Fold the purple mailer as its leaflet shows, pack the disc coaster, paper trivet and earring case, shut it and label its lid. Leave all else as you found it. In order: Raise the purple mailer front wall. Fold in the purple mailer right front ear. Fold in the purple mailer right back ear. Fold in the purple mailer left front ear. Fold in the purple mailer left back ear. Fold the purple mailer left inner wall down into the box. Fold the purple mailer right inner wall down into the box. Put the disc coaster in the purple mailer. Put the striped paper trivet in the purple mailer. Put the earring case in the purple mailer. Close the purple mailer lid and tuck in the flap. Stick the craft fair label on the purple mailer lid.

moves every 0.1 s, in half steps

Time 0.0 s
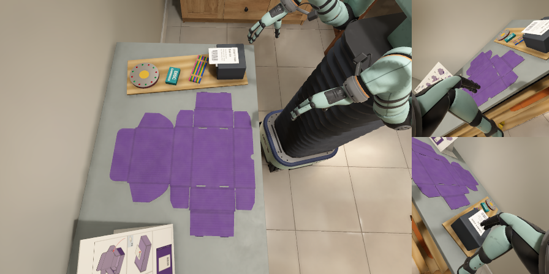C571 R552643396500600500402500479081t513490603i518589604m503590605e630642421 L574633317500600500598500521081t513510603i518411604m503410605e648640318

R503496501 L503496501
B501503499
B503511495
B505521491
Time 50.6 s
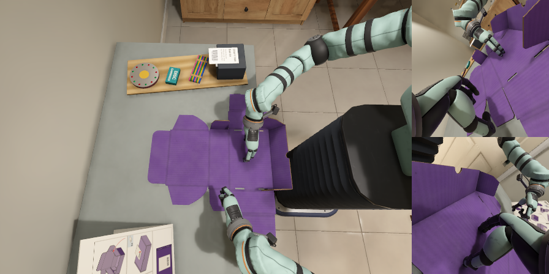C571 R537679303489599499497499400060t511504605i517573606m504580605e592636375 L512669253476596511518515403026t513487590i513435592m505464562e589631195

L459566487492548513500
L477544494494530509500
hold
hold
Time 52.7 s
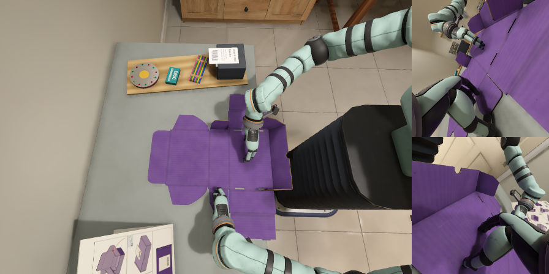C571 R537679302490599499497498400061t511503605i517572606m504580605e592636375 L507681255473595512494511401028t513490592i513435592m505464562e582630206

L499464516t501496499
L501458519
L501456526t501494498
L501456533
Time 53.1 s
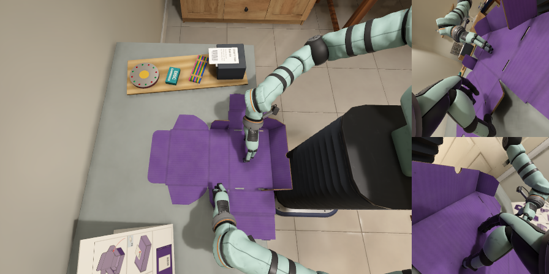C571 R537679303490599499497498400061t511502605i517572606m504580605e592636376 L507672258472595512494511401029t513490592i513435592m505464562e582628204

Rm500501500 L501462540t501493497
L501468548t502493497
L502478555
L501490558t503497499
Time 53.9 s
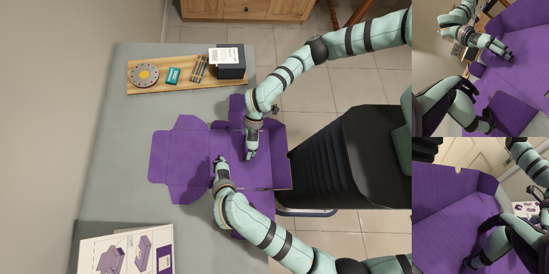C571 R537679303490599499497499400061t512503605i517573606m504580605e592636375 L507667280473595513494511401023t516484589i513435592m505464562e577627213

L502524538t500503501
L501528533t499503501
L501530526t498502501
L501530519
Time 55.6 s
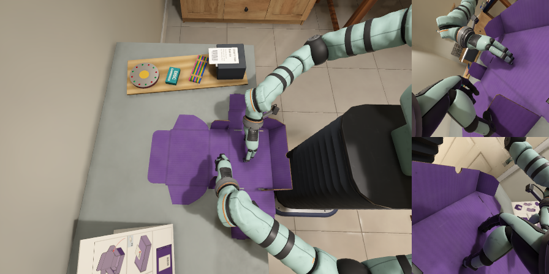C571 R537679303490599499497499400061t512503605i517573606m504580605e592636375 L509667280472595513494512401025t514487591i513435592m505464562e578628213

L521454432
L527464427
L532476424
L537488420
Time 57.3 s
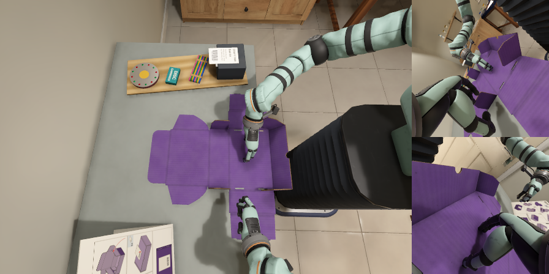C571 R537679303490599499497499400061t512503605i517573606m504580605e592636375 L523657247473595513494512401025t513487590i513435592m505464562e594625184

L500498500
Lt500502503i500497504m500500504
Lt501507510i501490511m499498518
Lt501515513i502482512m498481535
Lt500520509i504481507m498454537
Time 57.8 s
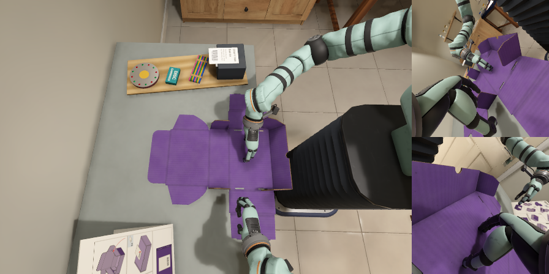C571 R537679303490599499497499400061t512503605i517573606m504580605e592636375 L523657247473595513494512401048t514498602i514419604m504455590e594625184

Lt501515504i504489502m499455524
Lt499508500i503495500m500468508
Lt499504499m500483500
hold
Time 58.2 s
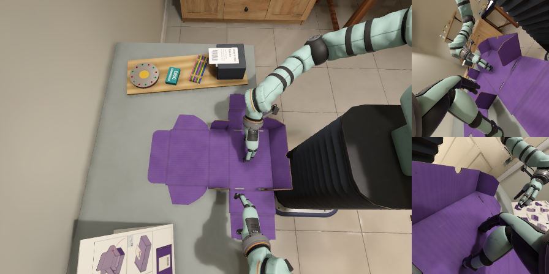C571 R537679303490599499497499400061t512503605i517573606m504580605e592636375 L523657247473595513494512401081t514509604i518411604m503415606e594625184

hold
hold
L537514487494500512500t499492501i500503501m500503500
L574530470488498525500t499486501i500508501m500509500
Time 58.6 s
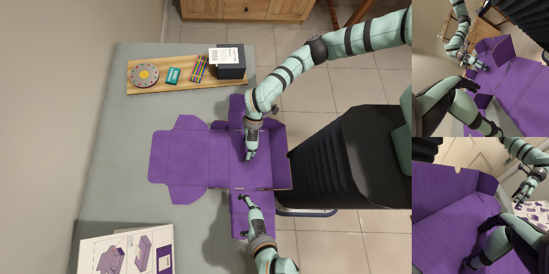C571 R536679303490599499497499400062t512503605i517573606m504580605e592636375 L526659245469595511494509401081t513509603i518411604m503411605e598626182

L588534466488498528500t500484501i500511501m500512500e614530460
L588534466488500528500t500486500i500512500m500512500e619528471
L586536467486500529500t500487500i500511500m500512500
L585536468486498529500t500494500i500511500m500512500
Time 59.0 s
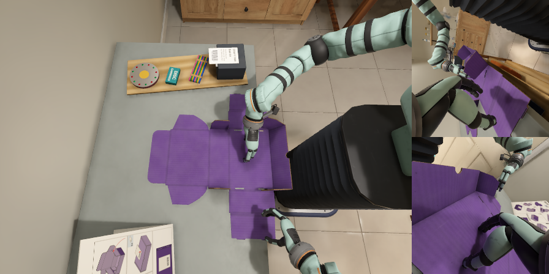C571 R537679303490599499497499400062t511503605i517573606m504580605e592636375 L548667236446584500494497400049t513489604i518428605m503428605e624631174

L585536468486498529500t500493500i500511500m500512500
L582538467488500528500t501489499i500505500m500502500e633504510
L562540474489500522500t500499500i500501500m500501500e609504520
L536544482491498516500t500498500i500504500m500502500
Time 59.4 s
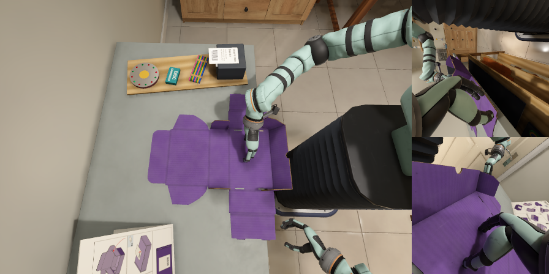C571 R537679303489599499497499400062t511503605i516573606m504580605e592636376 L562674230431572494496488401035t513482604i518435605m503433605e652632175

L509552492496498508500t501486496i500514497m500509498
L486552497t500501500i500502500m500502500
L471530501m500500501
L463506503m500498501
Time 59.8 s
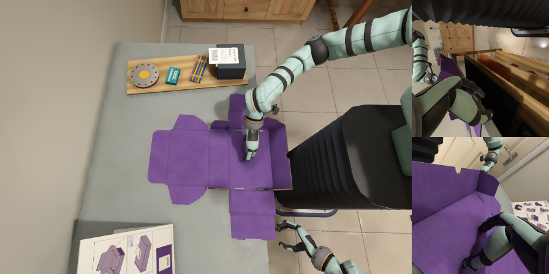C571 R537679303489599499497499400062t511502605i517573606m504580605e592636376 L560684229429570492497486401031t513482604i518438605m503437605e653635178

L468486503503500498500
L478470503505500497500e478498493
L487454506508500497500e488492489
L491442508512500496500e487484482
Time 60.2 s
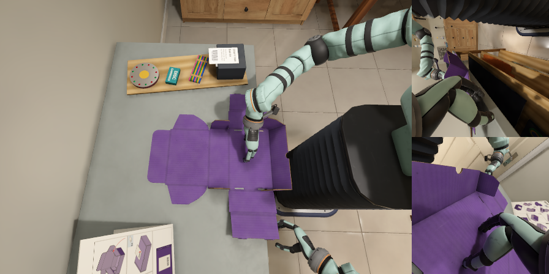C571 R537679303489599499497499400062t511502605i516573606m504580605e592636375 L556677230430571496497491400034t513484604i518437605m504437605e648635177

L493438517520500491500
L491436526527500483500
L488440532533500477500
L487446541535502473500
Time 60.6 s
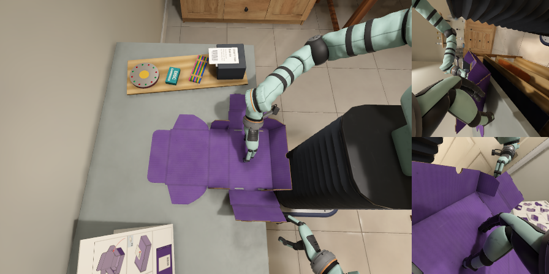C571 R537679303489599499497499400062t511502605i516573606m504580605e592636375 L555666235439578509497509400034t513484604i518437605m504438605e641630171

L485452545535506470500
L485458549537506469500
L490466556533506474500
L493474561528508481500e464524525
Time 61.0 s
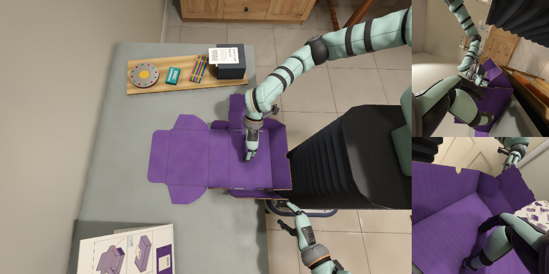C571 R537679303489599499497499400062t512502605i516573606m504580605e592636376 L554656248459584535497537407034t513484604i518437605m503438605e630629171

L493482561523508484500e466526528
L495488559515506487500
L496494557509504489500
L494494548505504489500m500498500
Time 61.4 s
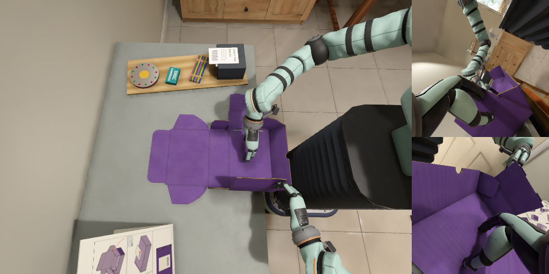C571 R537679303489599499497499400062t511502605i516573606m504580605e592636375 L553654261469583546498547412034t513484604i518438605m503438605e622633177

L491482501491504494500m500499500
L487470453476502497500
L485466433469502497500
L480464433466502497500
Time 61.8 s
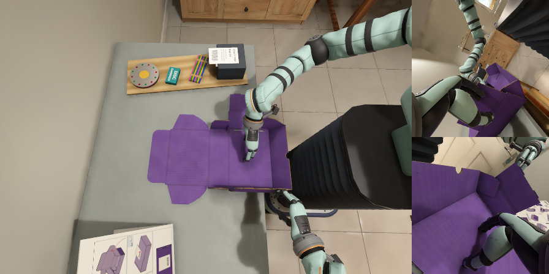C571 R537679303489599499497499400062t512502605i516573606m504580605e592636375 L550648251472591530497531405034t513484604i518437605m503437605e615624171

L465466449467500498500
L449470472470500499500
L427476504474500498500
L408482530477500499500
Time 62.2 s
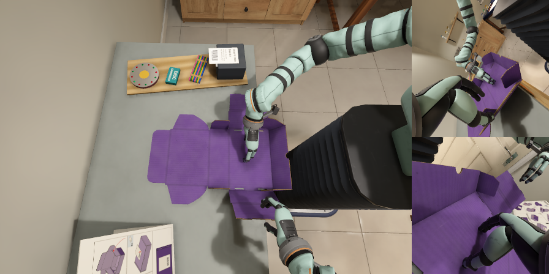C571 R537679303489599499497499400062t511502605i516573606m504580605e592636375 L540643246473595512497512401034t513484604i518437605m503437605e601612170

L404490545481500501500
L411502550484500501500
L420522556
L427540560
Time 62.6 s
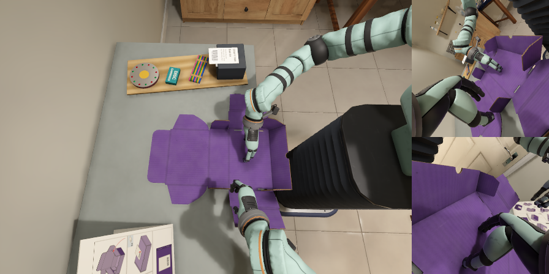C571 R537679303489599499497499400062t512502605i517573606m504580605e592636375 L518646258473596501497500400034t513484604i518437605m503437605e582611185

L433550561
L442550560499500503500
L464532540
hold
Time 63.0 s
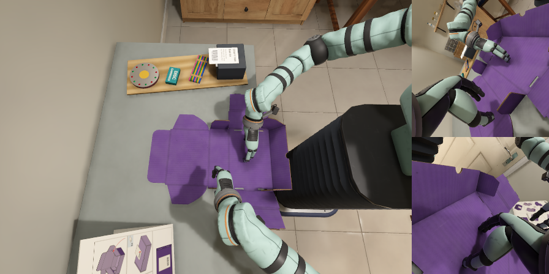C571 R536679303490599499497499400062t512503605i517574606m504580605e592636375 L507655268473596501497500400034t513484604i518437605m503437605e574615201

hold
hold
L498514501t500498500i500503500m500503500
L495530503t500492500i500509500m500508500
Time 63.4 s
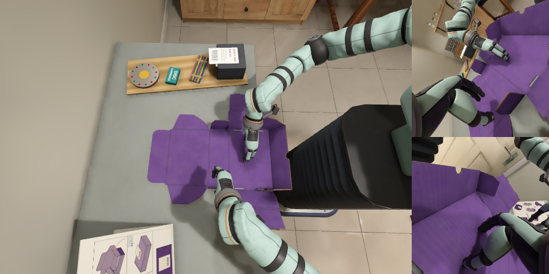C571 R537679303489599499497499400062t512503605i517574606m504580605e592636375 L507657268472596501497500400032t513483604i518439605m503439605e574616201

L497536502t500489500i500512500m500512500
L499536503t500490500i500506500m500505500
L500536500t500497500i500505500m500505500
L500534500t500502500m500501500
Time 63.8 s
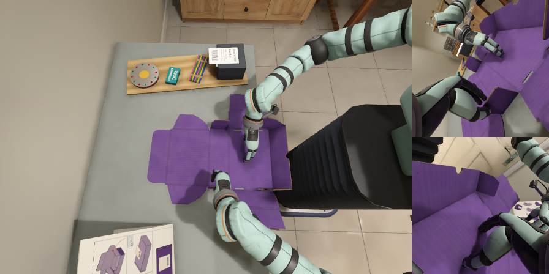C571 R537679303489599499497499400062t512503605i517574606m504580605e592636375 L507665268472596501497500400014t513474604i518448606m503447605e575620204

L500520500t500497499i500506499m500503499
Lt500499501i500501500m500501500
L500500500t500497499i500502499m500502499
Lt501491498i500507498m500504499
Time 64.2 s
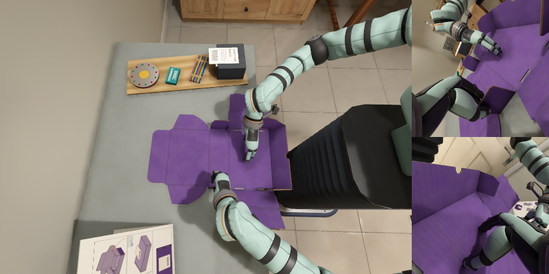C571 R537679303489599499497499400062t512503605i517574606m504580605e592636375 L507667268472596501497500400009t513473604i518452605m503450605e576621204

Lt501485495i499512496m500506498
Lt502483494i499512496m500506498
Li499510495m500505498
Li499511495
Lt501487494m501504499
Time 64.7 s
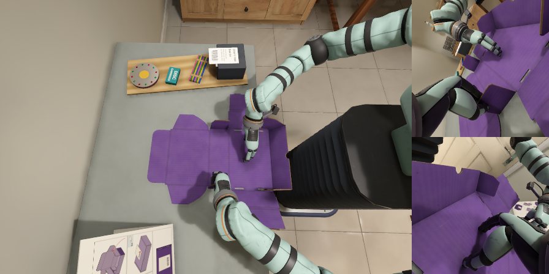C571 R537679303489599499497499400062t512503605i517574606m504580605e592636375 L507667268472596501497500400000t513467603i516456604m503455603e576621205

L500498500t501486494i500511495
Li501512495
hold
hold
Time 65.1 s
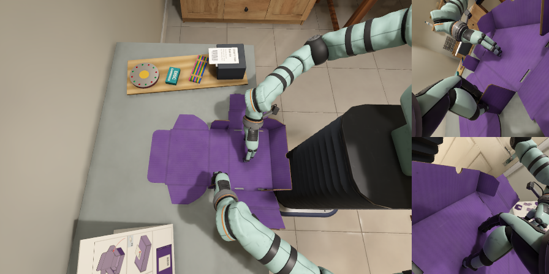C571 R537679303489599499497499400062t512503605i517574606m504580605e592636375 L507667268472596501497500400000t513467603i518457604m504455604e576621204

L517488500
L533478499
L542480498
L545484498e521508474
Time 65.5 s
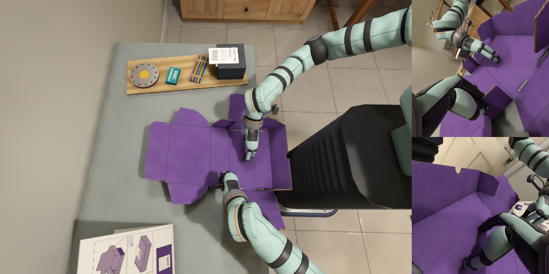C571 R536679303490599499497499400062t512503605i517574606m504580605e592636375 L514664268472596501497500400000t512467603i518456605m504455604e578621199

L548488499t504485494i499512495m500504499
L548494499
L547502501
L546508500
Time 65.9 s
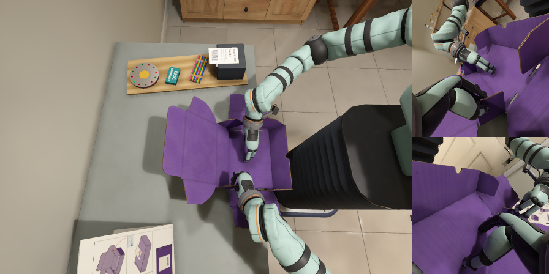C571 R536679303490599499497499400062t512503605i517574606m504580605e592636376 L524663268471596501497500400000t512468603i523457605m504457604e583623194

L545514498
L542518500t505483493i494512494
L536520502
L527518501
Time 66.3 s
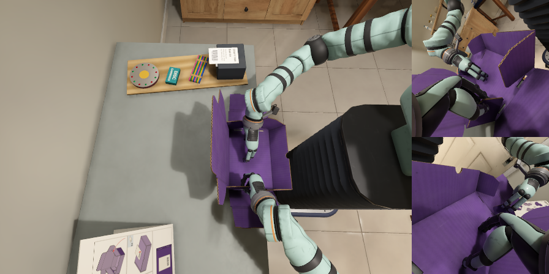C571 R537679303490599499497499400062t512503605i517574606m504580605e592636376 L532667267471596501497500400000t512468603i523457605m504457604e589626190

L516510501
Lt506483493i494513493
hold
L503500501
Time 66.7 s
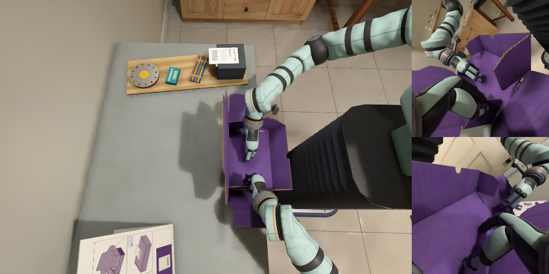C571 R537679303490599499497499400062t512503605i517574606m504580605e592636375 L533668267472596501497500400000t512467603i517457605m504457604e590626190

Lt507483493i499513494
hold
L504504499
L507508500
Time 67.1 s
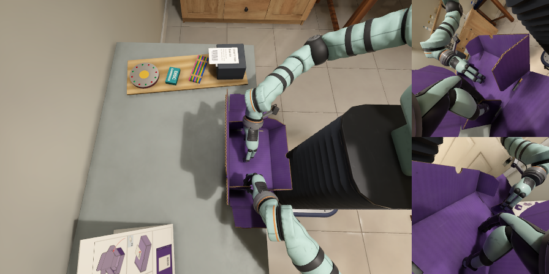C571 R537679303489599499497499400062t512503605i517574606m504580605e592636375 L534669267472596501497500400000t512467603i514457604m504457604e590627190

L506508501
L503504501
hold
hold
hold
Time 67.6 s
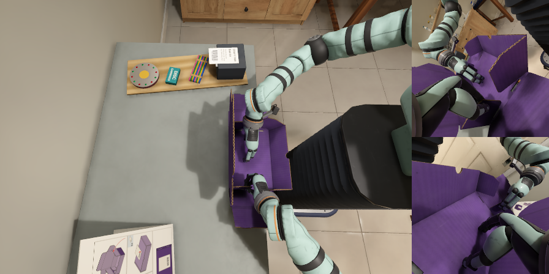C571 R537679303489599499497499400062t512503605i517574606m504580605e592636375 L534669267472596501497500400000t512467603i514457605m504457604e591627190

R506478513t502519499i501485499m500482499
R510440522504500502500t503534494i501475496m500477497
R515420526502500513500t504546486i500466492m500475496
R522424531500502524500t504537484i499474491m500483496e521488548
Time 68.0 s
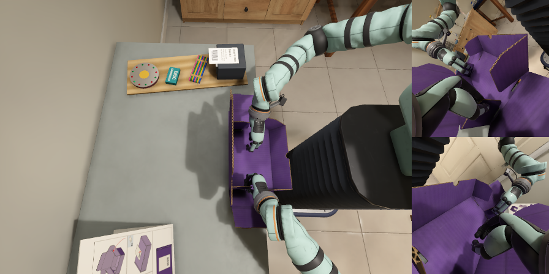C571 R539666307483598500497500400000t515539598i517547601m504556603e592632382 L534669267472596501497500400000t513467603i514457604m504457604e591627189

R521444527501502526500t498485504i500510503m500502502e529500538
R512474514501500516500t498476508i501515504m500508503
R502492503
hold
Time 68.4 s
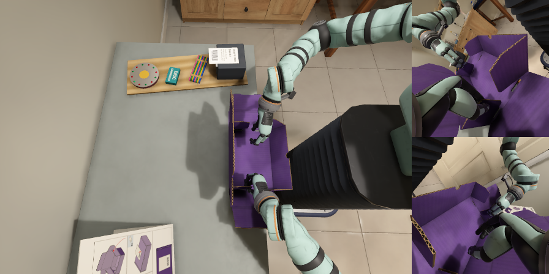C571 R540661310473596501496500400027t513521604i518560605m504560605e596632387 L534669267472596501497500400000t513467603i514457604m504457604e591627189

R502498499i500502500 L502498499
hold
hold
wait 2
R511482512501500516500
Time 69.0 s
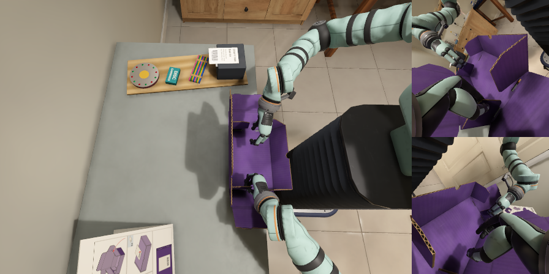C571 R540662310473596501496500400032t512517605i518562605m504561605e596632387 L534669267472596501497500400000t513467603i514457604m504457604e591627189

R520468525500500532500
R524470532500500542500 Lt505484493i502514493
R526480533501500548500
R527496535501500550500
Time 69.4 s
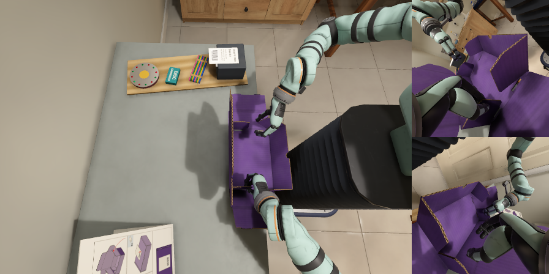C571 R544656317446584502496500400032t513517605i518562605m504561605e609635395 L534669267472596501497500400000t513467603i517457605m504457604e591627189

R526508531501500548500 Li500512494
R517508517502502530500
R506502505
R500500500501500502500 L500500500
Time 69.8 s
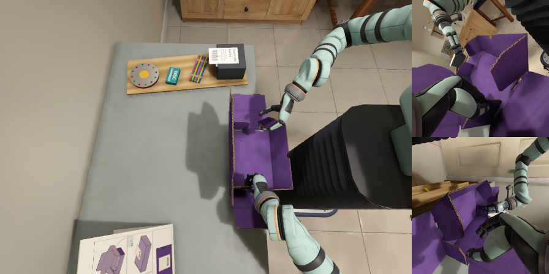C571 R547656321428570503496500400032t513517605i518562605m504561605e623639397 L534669267472596501497500400000t514467603i517457605m504457604e591627189

hold
R502502499
R503524498e513512491
R503546498e521516488
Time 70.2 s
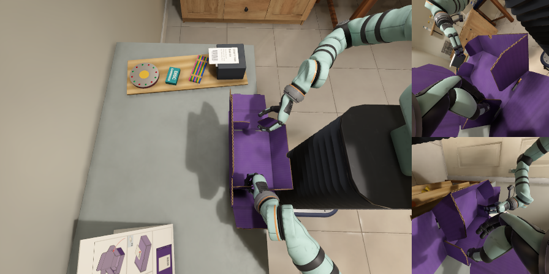C571 R547659321428569503496500400032t513517605i518562605m504561605e625640396 L534669267472596501497500400000t514467603i517457605m504457604e591627189

R501548497e519512489
R501542497500498500500e513508491
R502538499
R498532501
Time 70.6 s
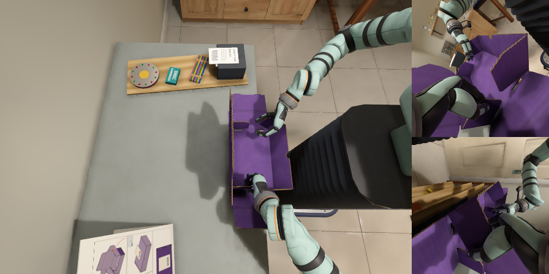C571 R547670320428570502497500400032t512517605i518562605m504561605e628642394 L534669267472596501497500400000t514467603i517457605m504457604e591627189

R490524500
R483516500t501504500i500498500m500498500 Lt503485494i500513494
R478510500t500506500i500496500m500495500
R477510502t500501500i500496500
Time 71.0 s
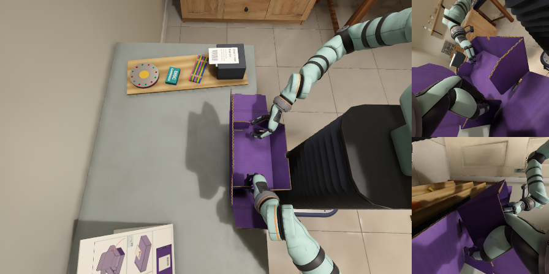C571 R544673320428570502497500400029t513519605i518561605m504560605e625642393 L534669267472596501497500400000t513467603i516457605m504457604e591627189

R477510502i500496500m500496500
R477512502t500505499i500499500m500501500
R477512502t501515496i500494498m500498499
R480512502t502524493i499489497m500495498
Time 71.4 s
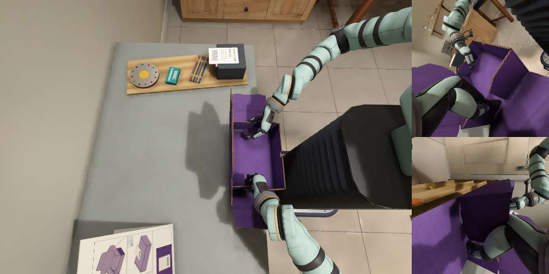C571 R538676320429571502497500400019t513524604i518556605m504557605e620641392 L534669267472596501497500400000t513467603i515457605m504457604e591627189

R488508501t504530486i499482493m500491496
Rt504527484i499482492m500490496
Rt503522487i500482492m500491497
Rt503521488i501480491m500493498
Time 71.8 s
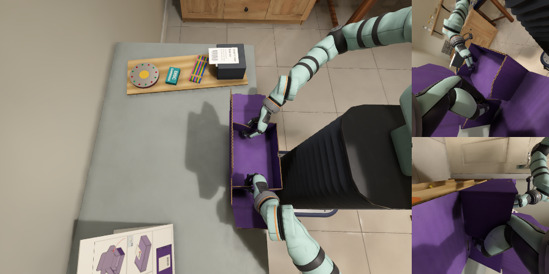C571 R536677320430571502497500400000t514540599i515549603m504549602e619641392 L534669267472596501497500400000t513467603i515457605m504457604e591627189

Rt503522487i502480490
Rt503523486i502479490m501492497
hold
Rt503524485
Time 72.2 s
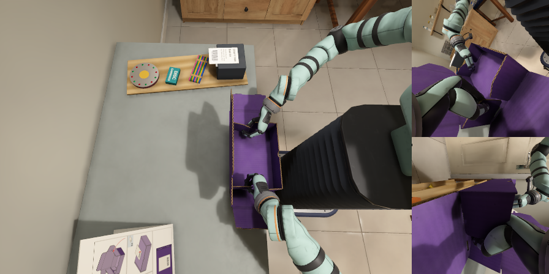C571 R536676320429571502497500400000t514539600i517548604m504548603e619641392 L534669267472596501497500400000t513467603i515457605m504457604e591627189

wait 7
Lt502492497i501507497m500501499
Lt499500500i500501500m500501500
Lt500501500i500499500m500499500
L500498500t500501500i499498500m500498500
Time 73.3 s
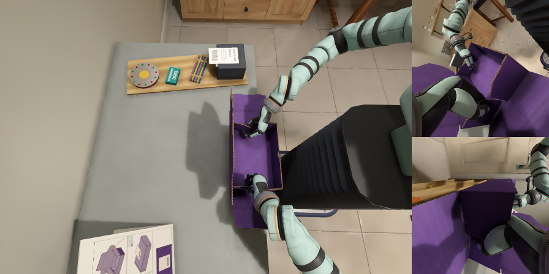C571 R536676320429571502497500400000t515539600i518548604m505548603e619641392 L534669267472596501497500400001t512469604i516456605m504456604e591627189

Lt500502500i499498500m500497500
Lt500502500i499497500m500497500
Lt500509500i500490500m500490501
Lt500507501
Rt502523486m499492496 Li502492501m500493501
